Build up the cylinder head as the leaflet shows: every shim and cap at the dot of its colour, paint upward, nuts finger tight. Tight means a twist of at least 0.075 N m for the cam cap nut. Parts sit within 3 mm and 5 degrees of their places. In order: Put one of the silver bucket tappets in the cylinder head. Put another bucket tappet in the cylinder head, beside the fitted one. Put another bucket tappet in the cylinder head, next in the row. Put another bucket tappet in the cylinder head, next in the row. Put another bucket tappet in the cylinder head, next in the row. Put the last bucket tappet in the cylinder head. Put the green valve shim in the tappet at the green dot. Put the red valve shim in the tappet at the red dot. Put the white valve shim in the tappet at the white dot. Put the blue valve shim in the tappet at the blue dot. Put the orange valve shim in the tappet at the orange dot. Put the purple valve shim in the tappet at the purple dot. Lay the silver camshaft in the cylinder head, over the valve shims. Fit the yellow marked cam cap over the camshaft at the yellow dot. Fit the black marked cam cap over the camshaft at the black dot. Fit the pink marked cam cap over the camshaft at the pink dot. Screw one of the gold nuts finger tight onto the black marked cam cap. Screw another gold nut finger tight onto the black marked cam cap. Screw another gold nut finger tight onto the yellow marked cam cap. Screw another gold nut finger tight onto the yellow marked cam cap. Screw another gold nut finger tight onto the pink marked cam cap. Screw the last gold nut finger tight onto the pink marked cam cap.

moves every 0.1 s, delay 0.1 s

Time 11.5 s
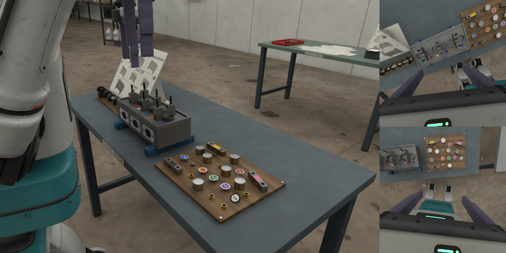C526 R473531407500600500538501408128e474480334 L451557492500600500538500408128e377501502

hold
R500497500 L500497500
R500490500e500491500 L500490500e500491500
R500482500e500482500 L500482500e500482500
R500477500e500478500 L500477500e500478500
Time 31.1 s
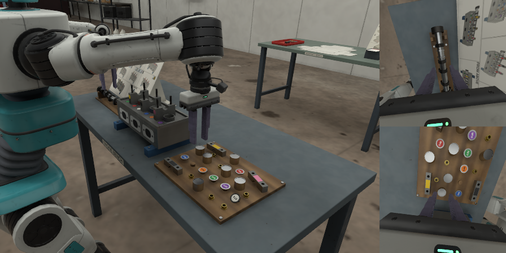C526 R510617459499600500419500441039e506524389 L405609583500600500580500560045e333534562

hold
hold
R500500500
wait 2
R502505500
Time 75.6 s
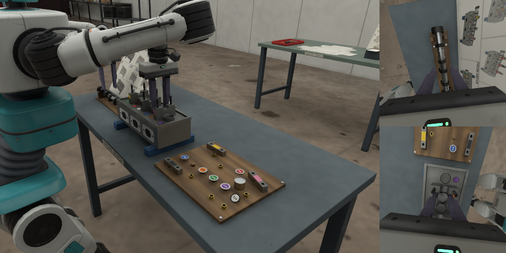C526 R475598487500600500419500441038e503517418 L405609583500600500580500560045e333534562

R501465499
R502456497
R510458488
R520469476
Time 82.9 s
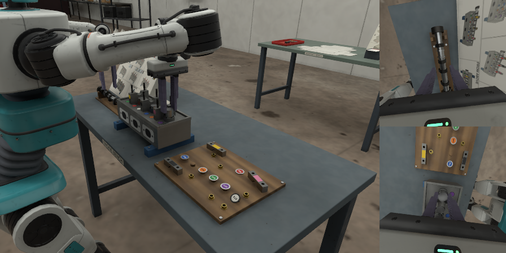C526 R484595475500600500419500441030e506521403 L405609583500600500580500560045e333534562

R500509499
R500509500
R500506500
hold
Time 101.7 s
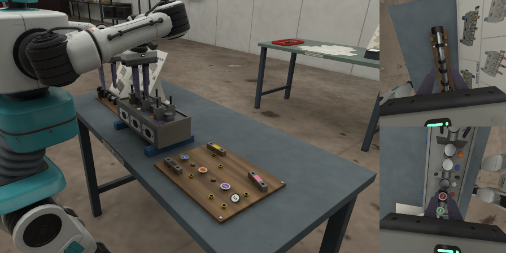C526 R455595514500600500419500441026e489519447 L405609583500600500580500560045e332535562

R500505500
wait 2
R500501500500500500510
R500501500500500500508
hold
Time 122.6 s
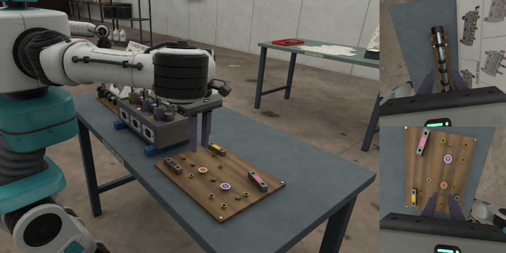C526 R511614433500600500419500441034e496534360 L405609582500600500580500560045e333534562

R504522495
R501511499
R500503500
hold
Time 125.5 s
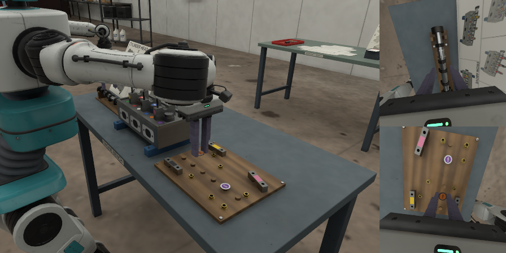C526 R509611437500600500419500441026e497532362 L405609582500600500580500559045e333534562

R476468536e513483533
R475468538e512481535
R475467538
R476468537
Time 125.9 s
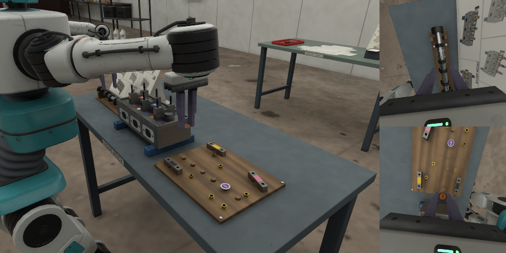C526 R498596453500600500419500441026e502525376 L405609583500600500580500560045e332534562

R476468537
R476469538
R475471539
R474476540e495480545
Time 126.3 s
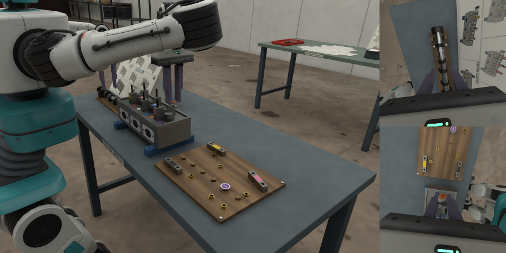C526 R486580471500600499419499441026e504514399 L405609583500600500580500560045e333534562

R474492540e494486544
R476510536
R485530523
R495541510
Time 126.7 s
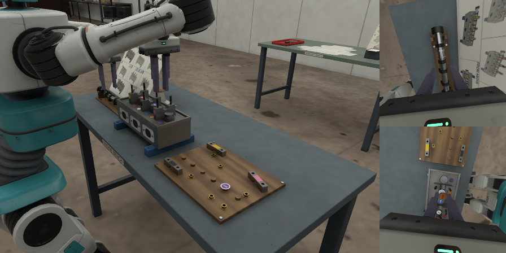C526 R476581486500600499419499441026e502511414 L405610583500600500580500560045e333534562

R500537502501500500500
R500525500
R500512500
R500503499
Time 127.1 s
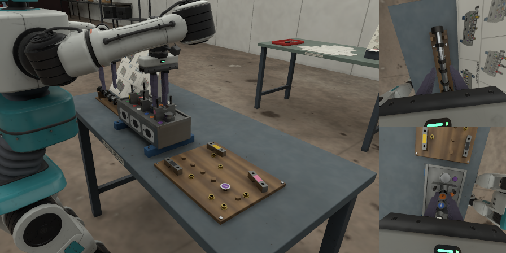C526 R475595487500600500419499441026e503517418 L405609582500600500580500559045e333534562

R500500499
R500500500
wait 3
R500503500
R500506501
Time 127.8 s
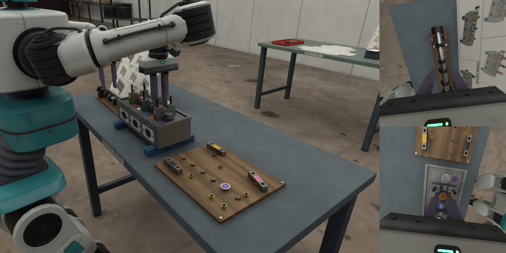C526 R476595487500600500419500441026e503518417 L405609583500600500580500560045e333534562

R500505501
hold
hold
R500501500500500500510
R500501500500500500508
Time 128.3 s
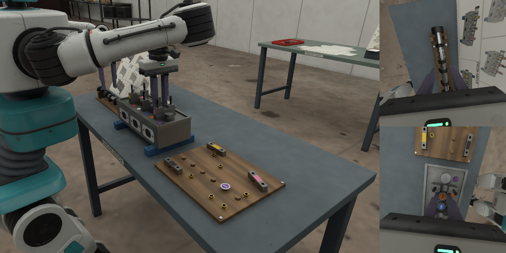C526 R475597487500600500419500441026e503518418 L405609582500600500580500560045e333534562

hold
hold
hold
hold
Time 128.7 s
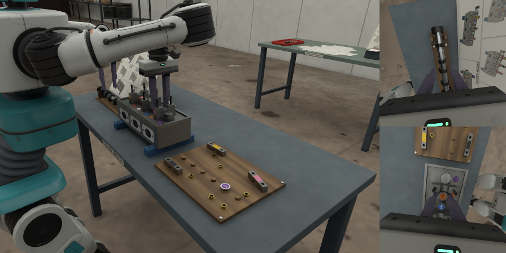C526 R475597487500600500419500441034e503519418 L405609583500600500580500560045e333534562

hold
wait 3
R500490500
R500479500
R500468500e496483497
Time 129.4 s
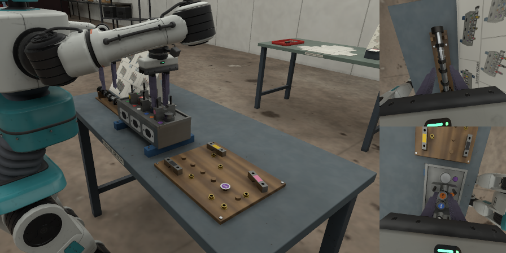C526 R475592487500600500419500441034e503517417 L405609583500600500580500560045e333534562

R501463498
R505469492
R511481483
R520495471
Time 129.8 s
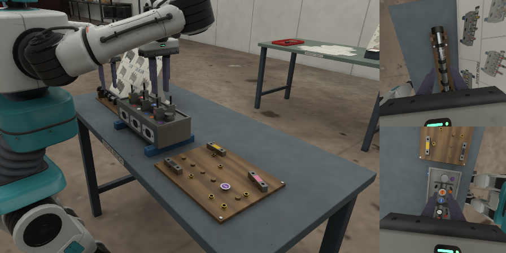C526 R478580483500600500419500441034e502511412 L405609583500600500580500560045e333534562

R526506461
R529514457
R529518457e501514452
R529520457
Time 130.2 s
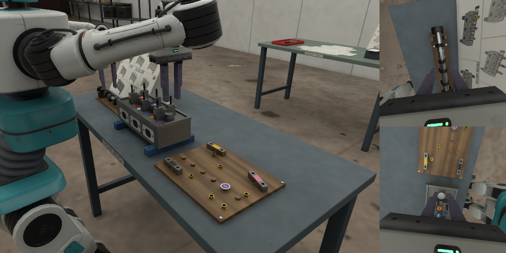C526 R490585465500600500419500441034e504517391 L405609582500600500580500560045e332534562

R528521458
R528522458
R528522458
R529522458
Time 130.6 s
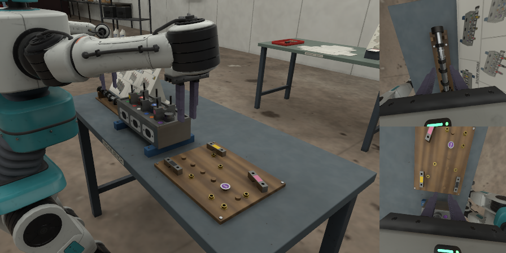C526 R503594447500600500419500441034e501526371 L405609583500600500580500560045e332534562

R529522458
R529522458
R528522458
R528522458
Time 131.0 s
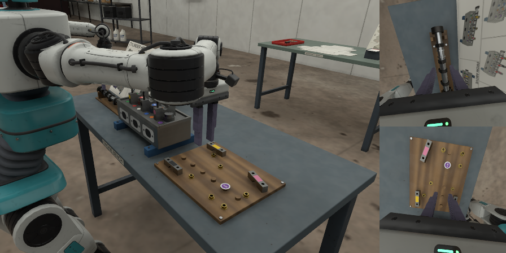C526 R514603430499600500419500441034e495531359 L405609583500600500580500560045e332534562

R528522459
R524527464
R519531472
R511528484
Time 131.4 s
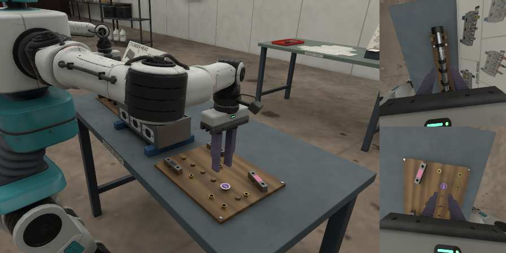C526 R526616412499600500419499441034e488536349 L405609582500600500580500560045e332534562

R505521494
R501511499
R500503500
hold
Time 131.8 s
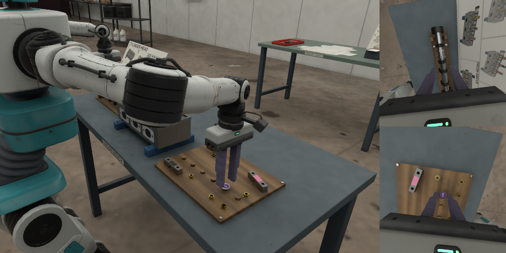C526 R527622410500600500419500441034e488536349 L405609583500600500580500560045e333534562

hold
hold
R500504501
R499508500
R499509500
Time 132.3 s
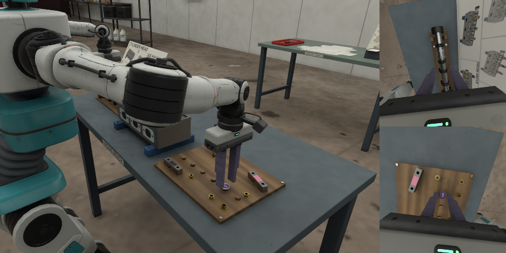C526 R527623410500600500419500441034e488536349 L405609583500600500580500560045e333534562

R500507500
R500504500
hold
hold
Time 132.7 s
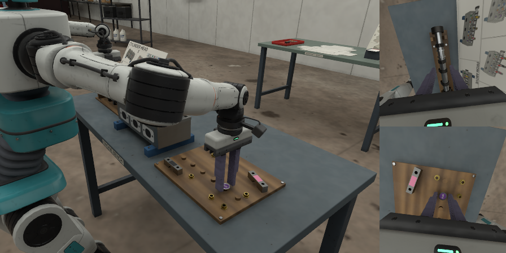C526 R527625410500600500419500441034e488536350 L405609583500600500580500560045e333534562

R500500500500500500466
hold
hold
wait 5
R500491500
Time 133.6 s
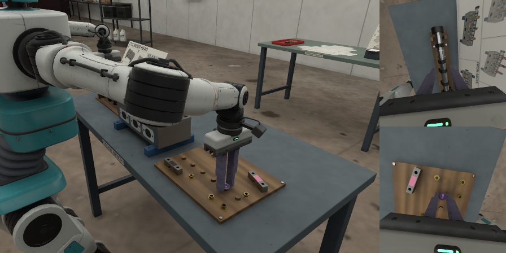C526 R527625411500600500419500441026e488536350 L405609583500600500580500560045e333534562

R499480502
R493472511
R485469522
R478474533
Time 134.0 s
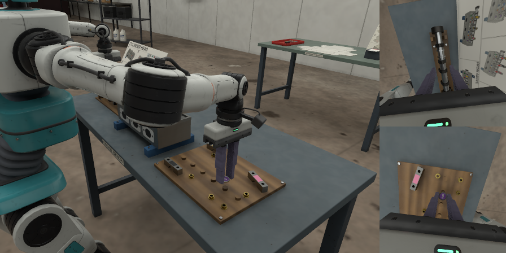C526 R526618412500600500419500441026e488536349 L405609582500600500580500560045e333534562

R474480540
R472482543
R471482544e518485530
R471483544e519482535
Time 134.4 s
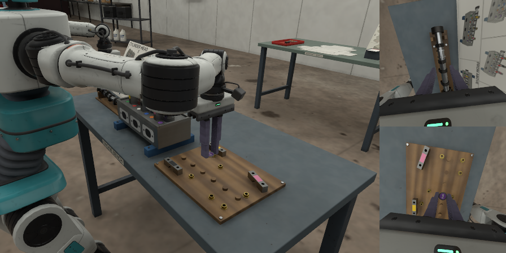C526 R513607431500600499419500441026e496532361 L405609583500600500580500560045e333534562

R471482544e517481536
R471483544
R472482544
R471483543
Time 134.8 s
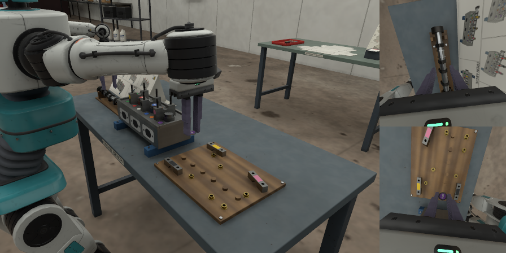C526 R500599451500600499419500441026e503524379 L405609583500600500580500560045e333534562

R471483543
R472487542
R475493538e501489542
R483502526e499493530
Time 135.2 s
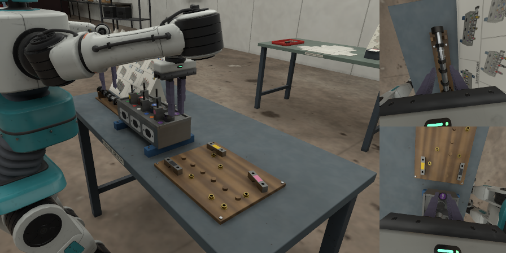C526 R488593469500600499419500441026e505518399 L405609583500600500580500560045e333534562

R491510514
R497509505
hold
hold
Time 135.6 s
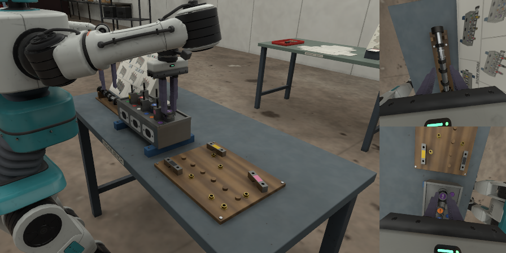C526 R484595475500600500419500441026e505519404 L405609582500600500580500559045e333534562

hold
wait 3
R500503501
R500506501
hold
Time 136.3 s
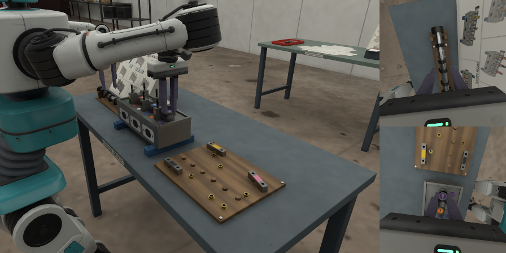C526 R484596475500600500419500441026e505519404 L405609583500600500580500560045e333534562

hold
hold
R500501500500500500510
R500501500500500500508
hold
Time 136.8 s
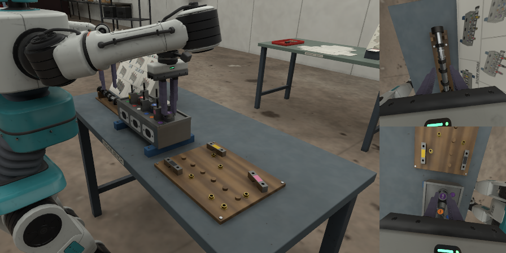C526 R484597475500600500419500441026e505519404 L405609583500600500580500560045e333534562

hold
hold
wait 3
R502490499500502500500 L500508500
R507481498500505500500 L500517500
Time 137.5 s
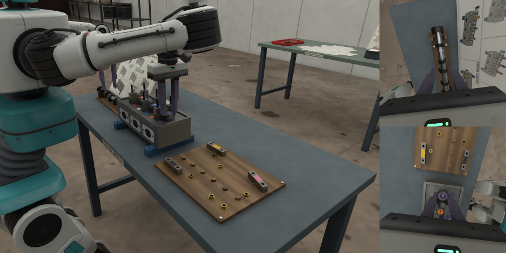C526 R484597475500600500419500441034e505519403 L405610583500600500580500560045e333535562

R521479494500517500500 L500523500
R535482489500530500540 L501525499
R545493486500539500540 L501522500
R547506485500544500540e500504482 L500517500501500500460
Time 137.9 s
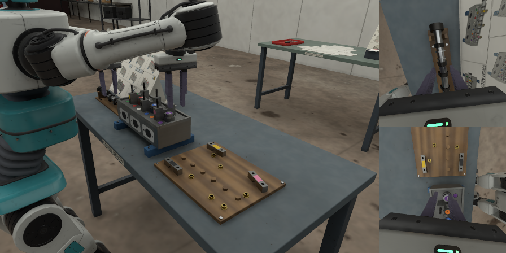C526 R496588472500600500404500471036e505518396 L405620582500600500580500559045e334538563

R545517486500545500540e500505487 L500509500500500500460
R542524487500545499522 L500503500500500500460
R538533489500545499500
R534539490500543499500
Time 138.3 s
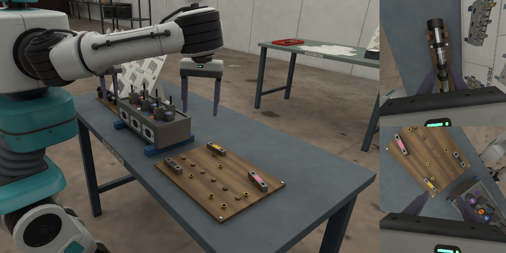C526 R515597466499600500408499539090e506522391 L405623582500600500580500560037e334539563

R527543492500536499500 L500499500500500500474
R519543494500526499500
R510535497500515499500
R504523499
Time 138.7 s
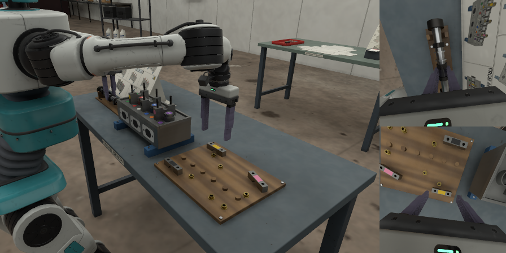C526 R525615463500600500437500578090e507529393 L405623582500600500580500560024e334539563

R501511500500501499500
hold
hold
hold
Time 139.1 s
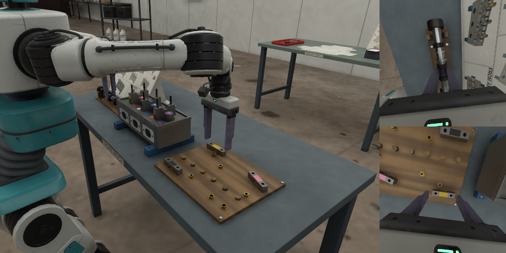C526 R526619463500600500439500579090e507530393 L405623582500600500580500560024e334539563

R500500500
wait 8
L500489500
L500479500
L502462500
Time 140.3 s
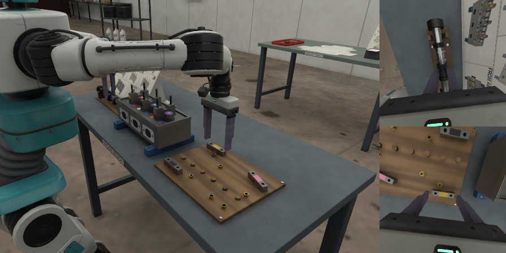C526 R526620463500600500439501579090e507530393 L404622583499600500580501560024e334539563

L501448499
L501441500e496479499
Re500497500 L500442500e499480499
L501443499e501481499
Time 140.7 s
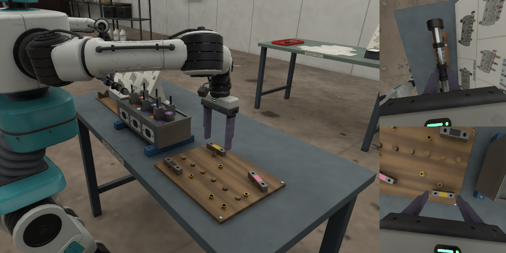C526 R526619463500600500439501579090e507530393 L405601583499600501580500559024e332532562

L502444497e504481499
L509449489e509481499
L516457479e513482499
L524473468
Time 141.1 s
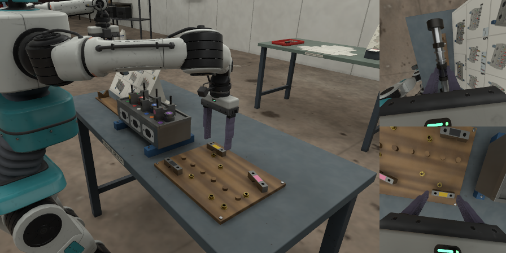C526 R526619463500600500439501579090e507529394 L407579580500600501580500560024e334524562

L529487460
L532495457
L532497456
L532497456499501499500
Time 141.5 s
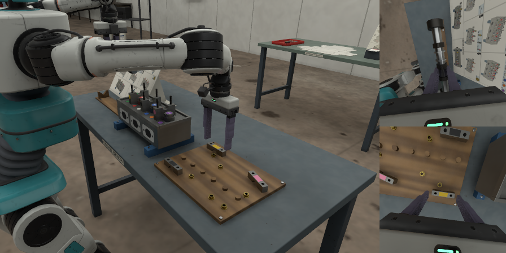C526 R526619463500600500439501579090e507529394 L422575560499600501580500560024e348520562

L532497456e532492495
L532496456e534492493
L531496457499501499500e535493491
L531496457e536494489
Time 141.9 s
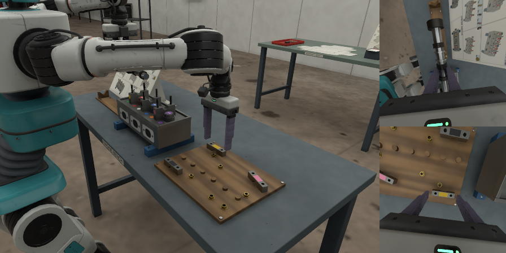C526 R526619463500600500439501579090e507529394 L436575541499600501581500559024e364517559

L532496457e537495486
L532496457e538495483
L531497457e537496481
L530498459e535496479
